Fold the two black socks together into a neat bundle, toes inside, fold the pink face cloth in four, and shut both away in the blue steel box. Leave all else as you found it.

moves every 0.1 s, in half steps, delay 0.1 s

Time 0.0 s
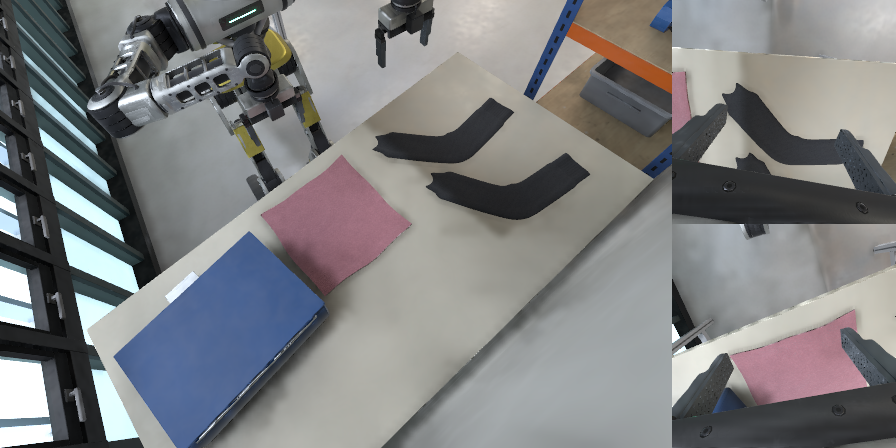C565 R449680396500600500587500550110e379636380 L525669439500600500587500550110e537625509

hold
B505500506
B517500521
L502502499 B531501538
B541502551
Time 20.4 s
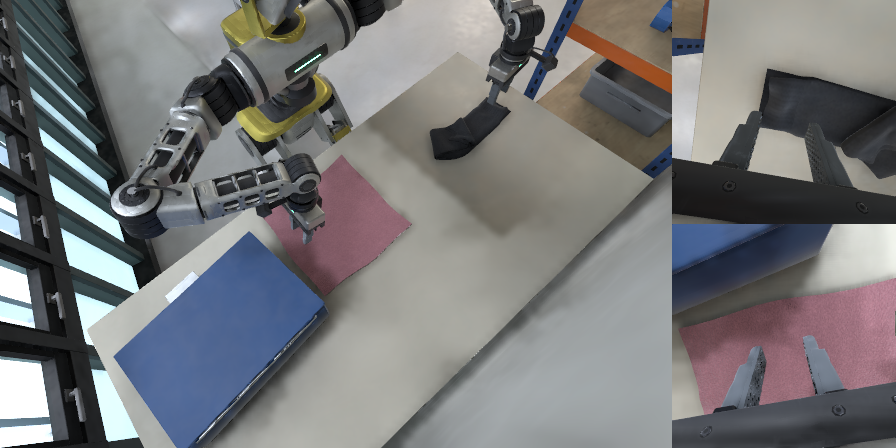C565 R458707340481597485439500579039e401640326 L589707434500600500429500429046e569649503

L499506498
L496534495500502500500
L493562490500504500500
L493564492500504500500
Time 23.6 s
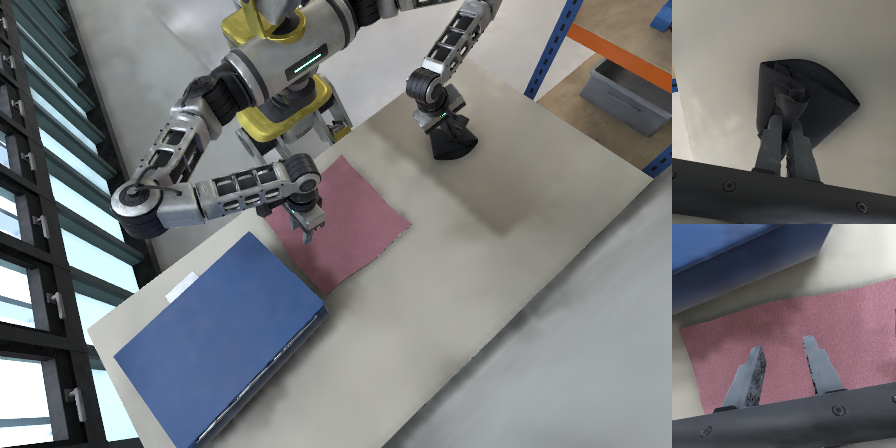C565 R458707340481597485439500579039e401640326 L554707410544588519420548465007e573634451

L488512495504506491516
L491498496
L491496496
hold
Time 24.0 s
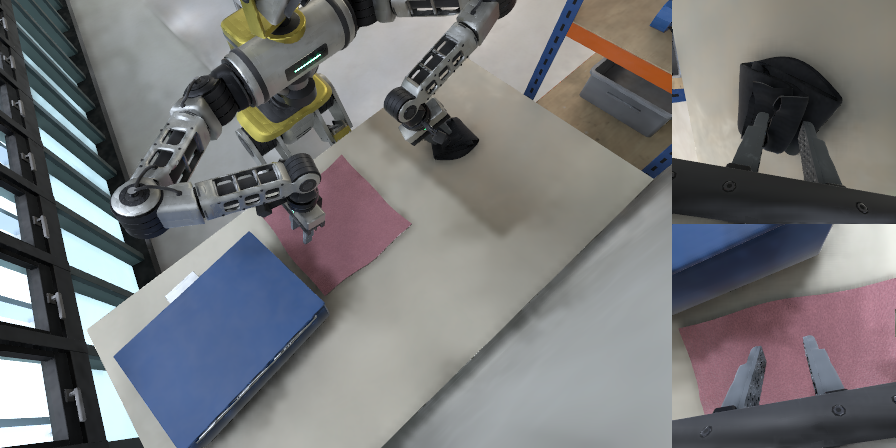C565 R458707340481597485439500579039e401640326 L550712408554582520423558472032e570636440

hold
L500500500
hold
L498496499
L484478494
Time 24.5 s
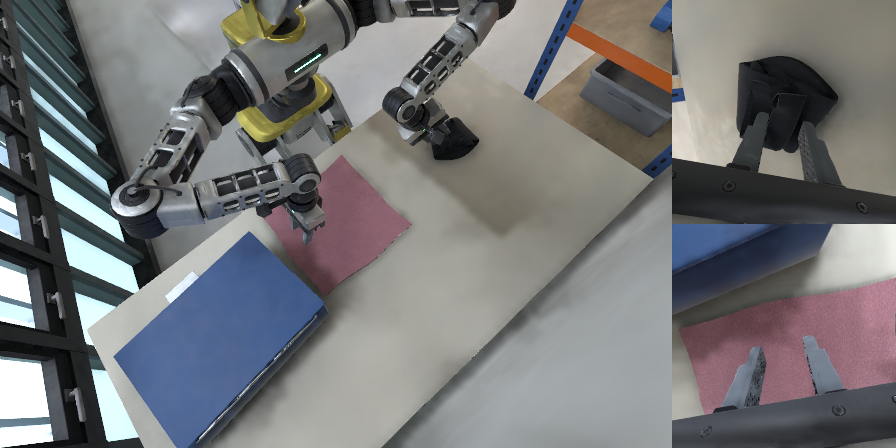C565 R458707340481597485439500579039e401640326 L549711408554582520423558472032e570636439

L465458487499502502500
L450466471494520508500
L440488459488542516503e490488486
L437502454487552520500e495494491
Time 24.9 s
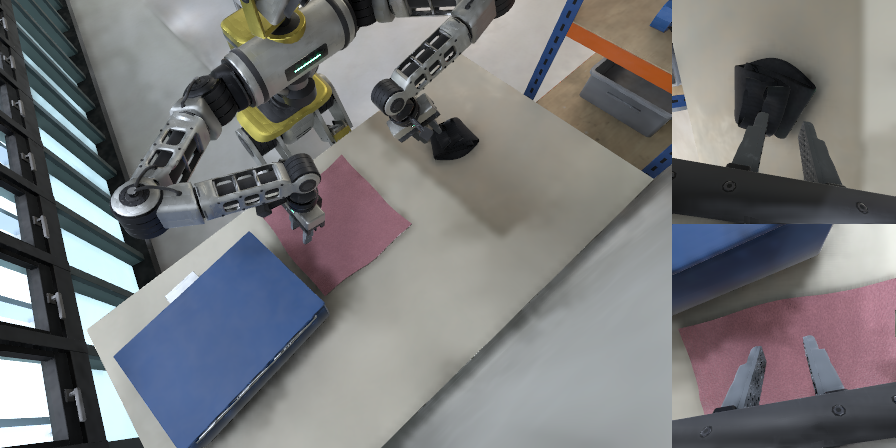C565 R458707340481597485439500579039e401640326 L541705403552585511418553479032e567633437

L436504452488554522504e499500496
L436506452491554526500e502506501
L436504452493552527500
L436504452495552526500
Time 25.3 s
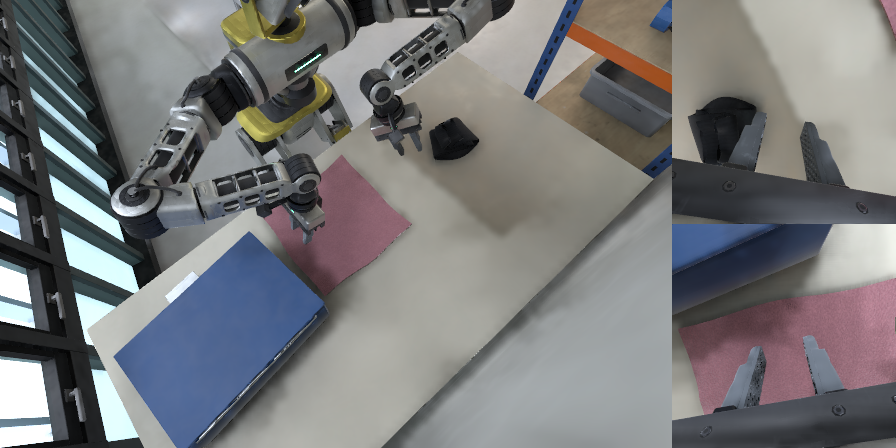C565 R458707340481597485439500579039e401640326 L527706393535592486408537511036e567633435

L436504452498554528503
L436504452500554527500
L436504452502552527500
L436504452506552527500
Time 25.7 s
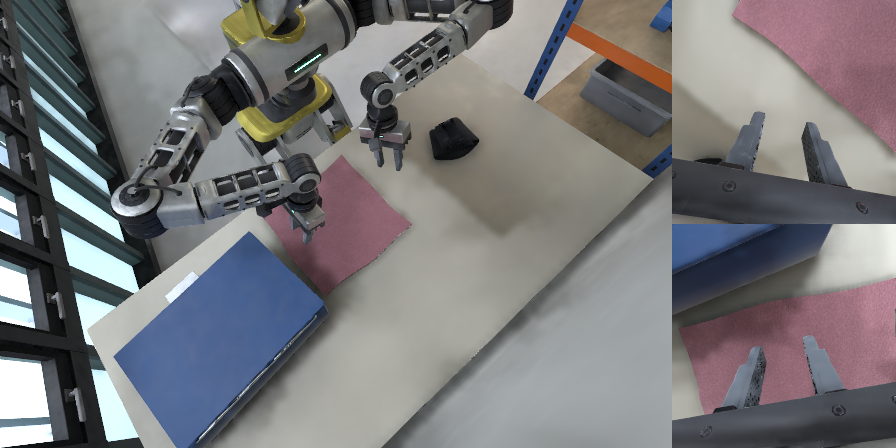C565 R458707340481597485439500579039e401640326 L512707382508597476414519548039e567637434

L439504453508552527500
L447502461508544521500
L458502471506534515500e486514473
L477502484503520510500
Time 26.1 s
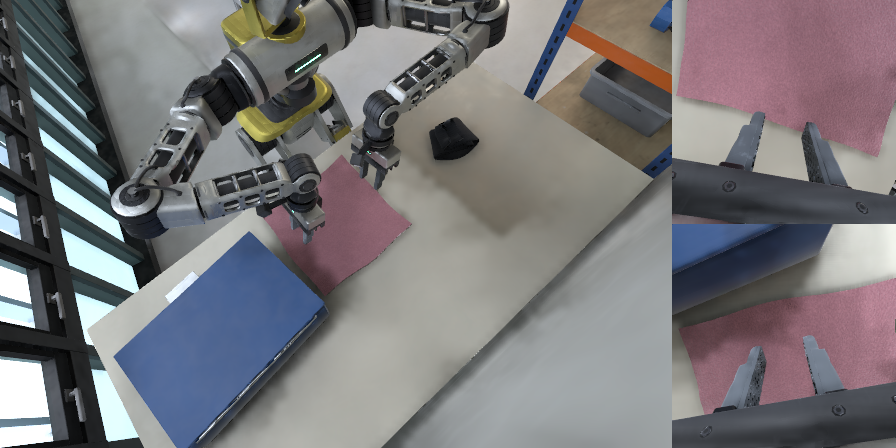C565 R458707340481597485439500579039e401640326 L500707373484597484434502575039e565644428

L494500493
hold
L500500500
hold
hold
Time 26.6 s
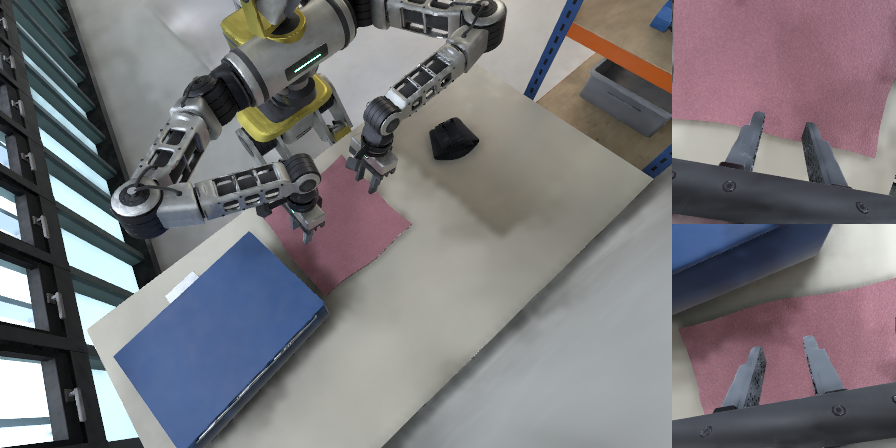C565 R458707340481597485439500579039e401640326 L498707371480597485439500579039e564644426

L501500502
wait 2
R497534497 L497534497
R492566494e501520496 L494566493
R491566492e503522497 L492568494
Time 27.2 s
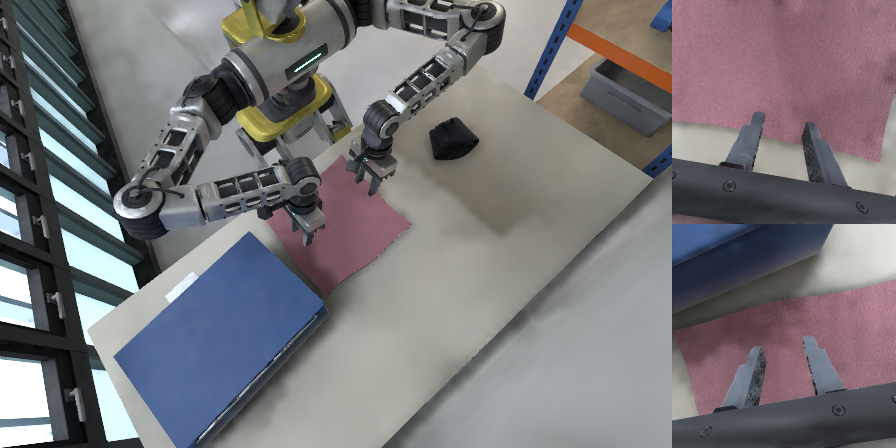C565 R458712340481597485439500579039e402641326 L498712371480597485439500579039e564646425

R494548495 L494548495
R498528499 L497528497
R499512498500500500487 L499514498499500498487
hold
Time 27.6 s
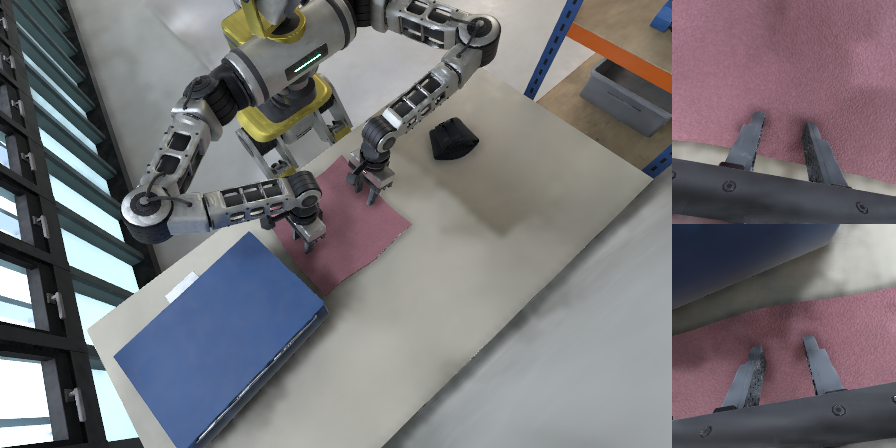C565 R457721339481597485439500579039e402645325 L497721370481597485439500579039e562652423

R501510498500498500490 L501512498502500499490
R501510496500498500490 L503510497502500499490
R501510496500500500490 L503510497500500500490
R501510496500502500491 L504510499500500500491
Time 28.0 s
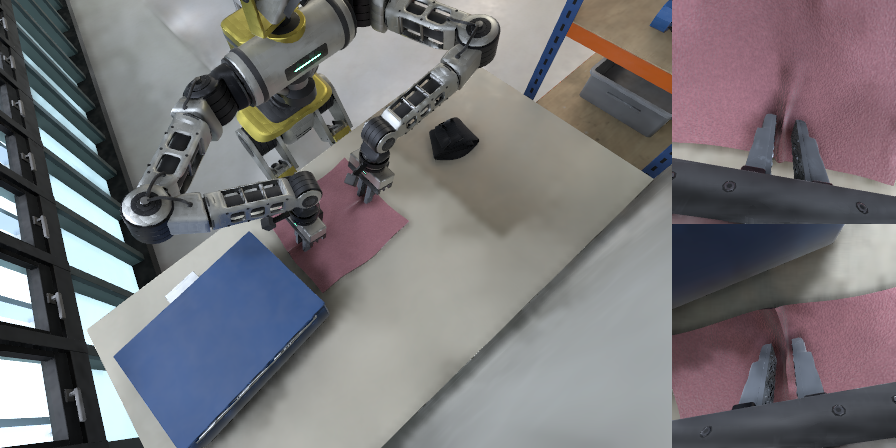C565 R457721339481597485438501579018e402645325 L497721370481597485439500579014e562652422

R501510496500500500491 L504510499502500499493
R499510498501500502495 L504512499502500499495
R499510498500500500495
hold
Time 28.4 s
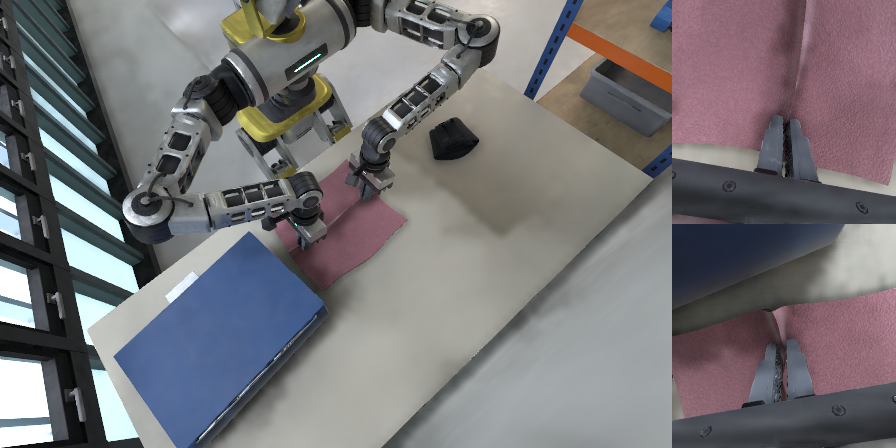C565 R457721339481597485439500579006e403645325 L497721370481597485439500579005e562652423

hold
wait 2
R499480498502500501490 L502480499
R499446498 L504446499
R500418500500500500500 L502418499500500500490
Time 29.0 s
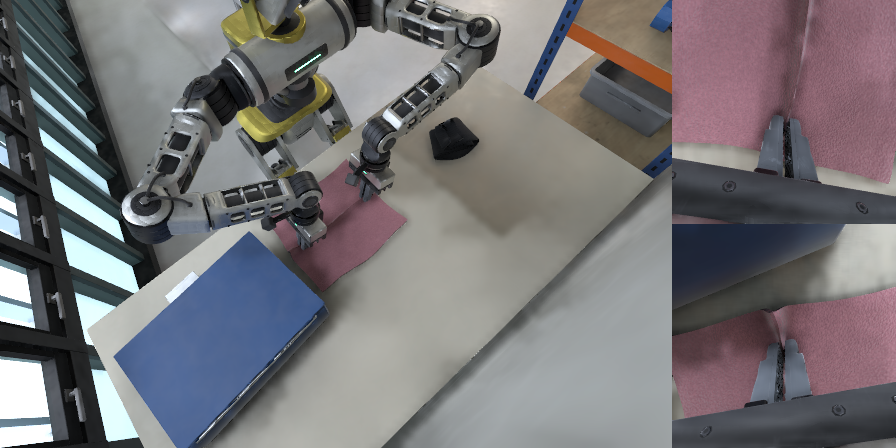C565 R457719338481597485438500579004e402644325 L497719370481597485439500579005e562651423

R501406504 L503406503
R506400505e495454510 L506402505
R510400505e501450510 L510402507
R517414508 L517414510
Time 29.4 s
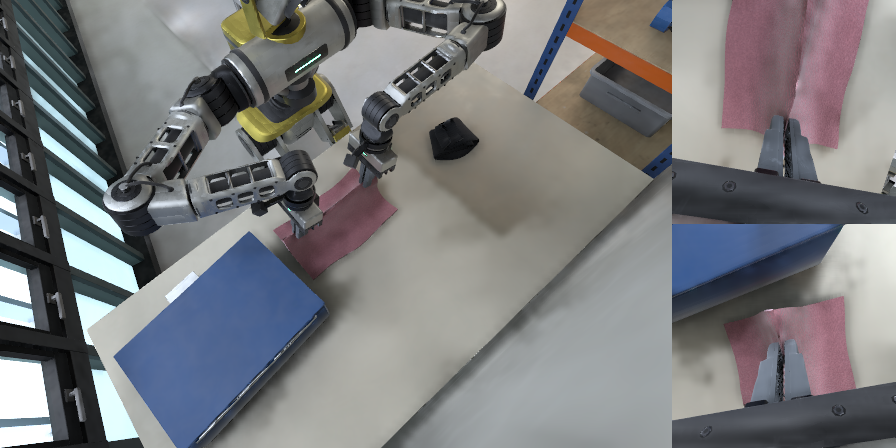C565 R458699339482597485438500579004e399637327 L498699370481597485439500579004e563641425

R524440505 L526438505
R533488484503502503500 L533488484505500503500
R538534460506500507500 L536534460508500506500
R541562447511500509500 L541562447510500507500
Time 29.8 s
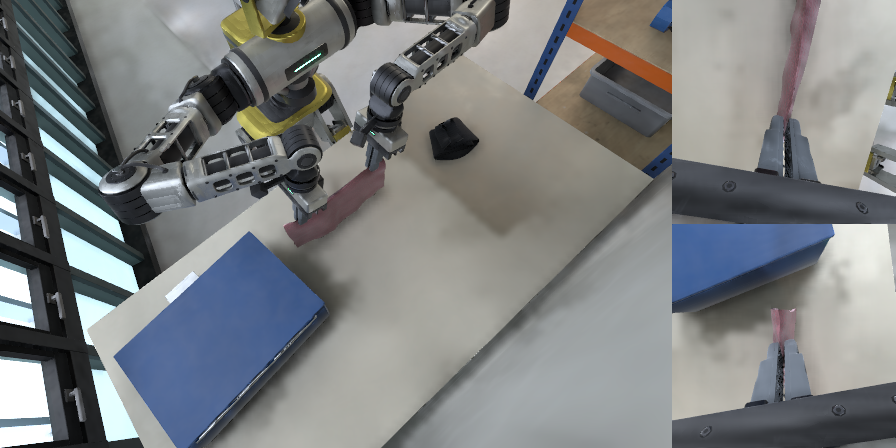C565 R463687339480597486439499579004e404630328 L503687370480597486439499579004e564636429

R542568444513500509500 L544568443513500509500
R543568442514500511500 L544568443514500513500
R543570442514500513500 L544568443516498512500
R541566447514498511500 L543566446515498510500
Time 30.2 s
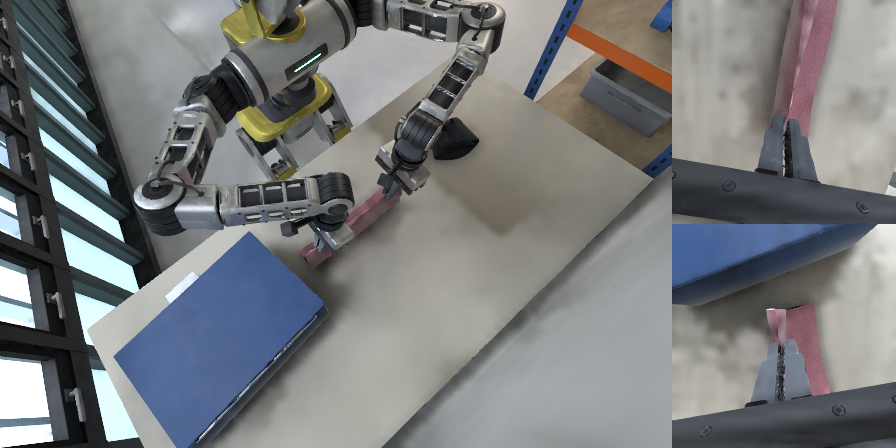C565 R472700327473596496440486579004e416637325 L512701358472596496440486578004e562647423

R536560452513498509500 L538560451513500509500
R533554457513500509500 L531554458511500509500
R529548462511500509512 L529546462511500509512
R519530474 L520528475
